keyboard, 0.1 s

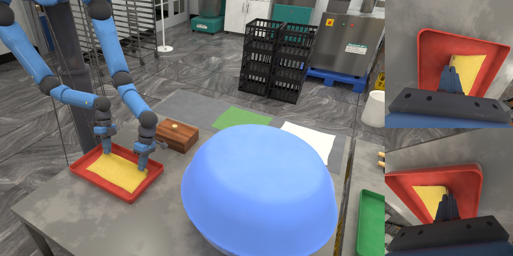R -397 812 954, 4 91 -40, 48 34 81, 2. L -216 814 846, -17 94 -29, -48 -34 -81, 2. Base. Camera 846, 0 58 82, 100 -1 0

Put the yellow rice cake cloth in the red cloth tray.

R> f1 x2 L> f1 w1 x2
